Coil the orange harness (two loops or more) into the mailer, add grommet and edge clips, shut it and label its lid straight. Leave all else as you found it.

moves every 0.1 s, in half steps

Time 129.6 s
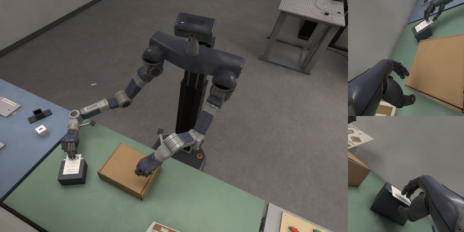C549 R383773404508564424507424436028t515525624i524568626m507568625r490540566l479539559e438759501 L486747373500600500594500534050t515486625i524421626m506421625r490460566l479461559e546749422

hold
Rt500505500i500494500m500496500
Rt500504500i500494500m500496500
Rt499504500i500494500m500496500
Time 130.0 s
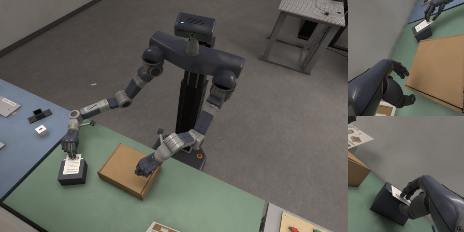C549 R383773404508564424507424436014t516532624i524559626m506562625r490540566l479539559e438759501 L486747373500600500594500534050t515486625i524421626m506421625r490460566l479461559e546749422

Rt499504500i499493499m500495500
Rt500504500i499493499m500495500
Rt500504500i500499500m500495500
R504498501t500505500m500495500
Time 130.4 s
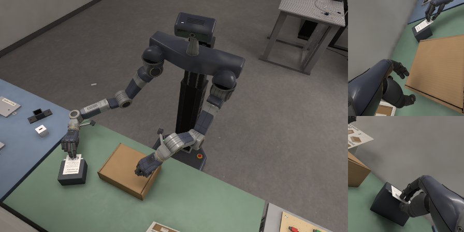C549 R383773404508564424507423436006t515535625i524556626m507557625r490540566l479539559e438759501 L486747373500600500594500534050t515486625i524421626m506421625r490460566l479461559e546749422

Rt500499500m500495500
Rt500503499i499496499m500499499
Rt501507498i499495499m499498498r500500498l500500498
Rr500500497
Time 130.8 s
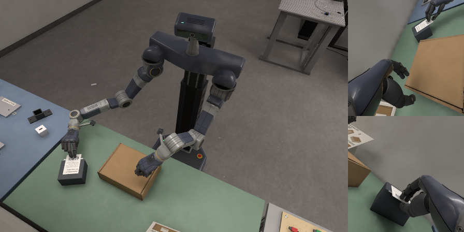C549 R383773404508564424506423436005t515536625i524554626m506556625r490540565l479539558e438759501 L486747373500600500594500534050t515486625i524421626m506421625r490460566l479461559e546749422

Ri499496499m500497499r500500497l501500497
Rr500500497
Rr500500497l500500498
Ri499495498l500501498
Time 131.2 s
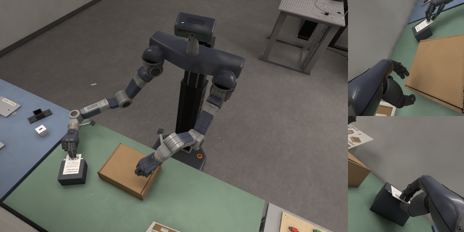C549 R383773404508564424506423436004t515536625i524554626m507556625r490540561l479539555e438759501 L486747373500600500594500534050t515486625i524421626m506421625r490460566l479461559e546749422

R504492501r500501498
R502476505
R501458509
R502444513
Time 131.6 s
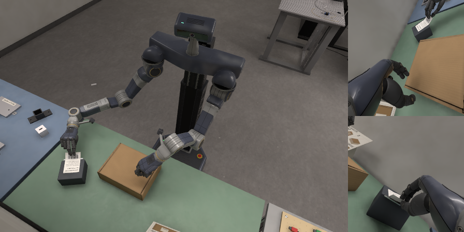C549 R383767405508565424506424436000t515540624i523551625m506554625r490541560l479540554e438759502 L486747373500600500594500534050t515486625i524421626m506421625r490460566l479461559e546749422

R501430515t500503499m500498499r499501499l500500499 L503498503
R500416517
R512408515503504503500e489494520
R537406509507514504500
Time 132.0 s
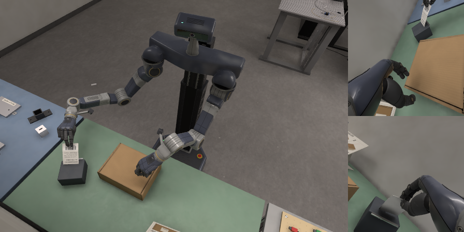C549 R384749408505566425506425434000t515540624i523551625m507554624r490542559l478540553e436758506 L486747373500600500594500534050t515486625i524421626m506421625r490460566l479461559e546749422

R566426499507524504500
R596462486503526503500 L504498501500500500500
R613486478499524502500
R618496475497522501500
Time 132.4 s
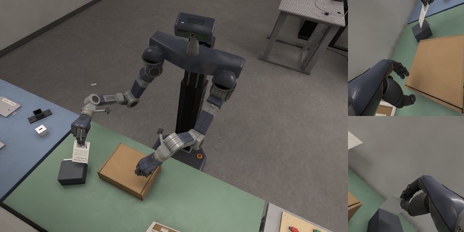C549 R404742405490568427495427432000t515540624i523551625m507554624r490542559l478540553e447767510 L486747373500600500594500534050t515486625i524421626m506421625r490460566l479461559e546749422

R618500477496522501500
R616502476494520500500
R613502478491518501500
R606502479490518503500
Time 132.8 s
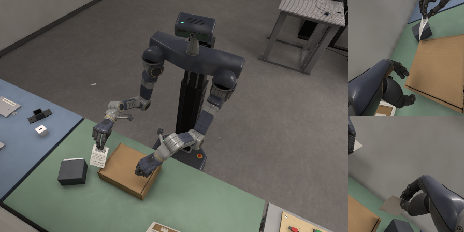C549 R429742400478564426485423438000t515540624i523551625m507554624r490542559l478540553e467775511 L486747373500600500594500534050t515486625i524421626m506421625r490460566l479461559e546749422

R599502481490516503500
R589502482489514502500
R577504484489512502500
R575504485489510502500
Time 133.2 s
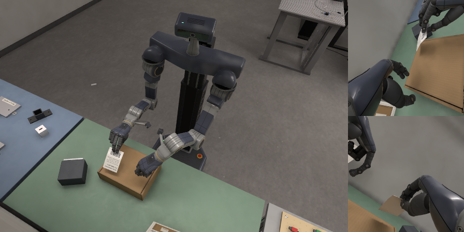C549 R448743396470557424480418446000t515540624i523551625m507554624r490542559l478540553e479777514 L486747373500600500594500534050t515486625i524421626m506421625r490460566l479461559e546749422

R572504487489510502500
R570504486489510502500
R563502488489510502500
R538498494493506502500t500502500m499497499
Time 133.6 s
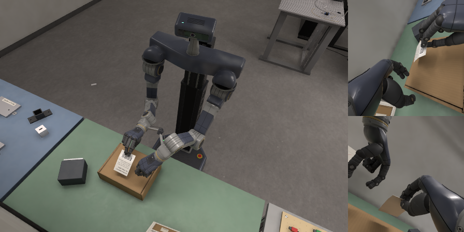C549 R462743393464551422478414454000t515540624i523551625m507554624r490542559l478540553e481777515 L486747373500600500594500534050t515486625i524421626m506421625r490460566l479461559e546749422

hold
hold
hold
Rt500504499i500498500
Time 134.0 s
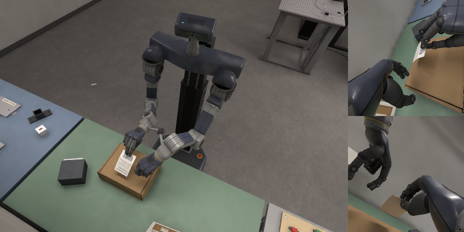C549 R462743393464550422478414454000t515539624i523551625m506553624r490542559l478540553e481777514 L486747373500600500594500534050t515486625i524421626m506421625r490460566l479461559e546749422

hold
R499500504
hold
hold
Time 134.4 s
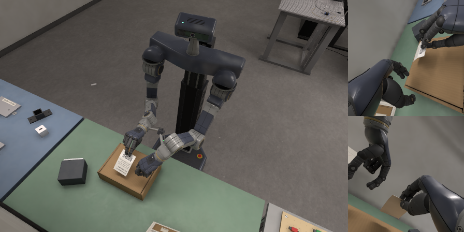C549 R462743393464550422478414454000t515539624i524551625m506553624r490542559l478540553e481777515 L486747373500600500594500534050t515486625i524421626m506421625r490460566l479461559e546749422

R501502503 L499500504t500499500i500501500m500501500
R502520507496496494500 L482508509t500490500i500509500m500509500
R504538512492492487500 L464516513t500488500i500512500m500512500
R504544512494492487500 L456518517t500488500i500513500m500512500
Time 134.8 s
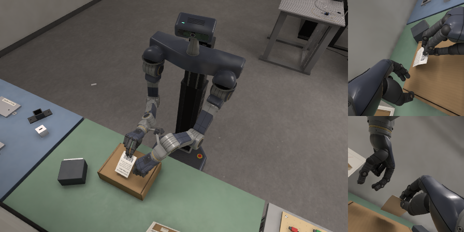C549 R463749394470550419475414457000t515539624i524551625m506553624r490542559l478540553e484777519 L481750375500600500594500533030t515476625i524431626m506430625r490460566l479461559e545749423

R505542510497494490500 L454518516t501497499i500502499m500501499
R506536515500496494500 L455520514t501489497i499506498m500505498r500500498l500500499
R509532518504498495500 L454518516t500497500i500501500m500502500r500499500l500501500
R509528518508500496500 L456518517t501491498i500506499m500505499r500500499l500500499
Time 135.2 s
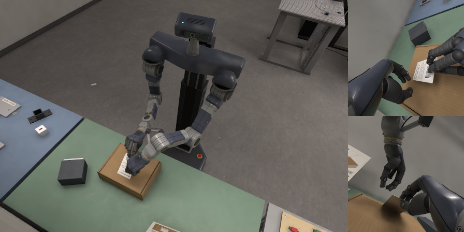C549 R464757397474552419472415455000t515539624i524551625m506553624r490542559l478540553e487776525 L470754378500600500594500533017t515468624i523436625m506435625r490460565l479461559e542748425

R507526515510500497500 L456520517t501484495i499509498m500508498r500500497l500500498
R507526511510500495500 L457520515t500501500i500499500m500500501r500500501l500500501
R506526506510500495500 L459516514t500496499i500501500m500503500r500499500l501500500
R505516504508500496500 L475510511t499510504i501495502m500497502r500500502l500500502
